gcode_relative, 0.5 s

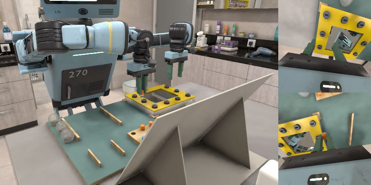R 462 93 118, 0 0 -100, 6 -100 0, 15. L 406 330 127, 0 0 -100, 6 -100 0, 57. Base. Camera 1111 -360 420, -77 52 -37, 56 83 0

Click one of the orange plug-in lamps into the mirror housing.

T1 G91 G1 X-34.8 Y33.5 Z-24.4 A0.0 B0.0 C0.0 S6.6
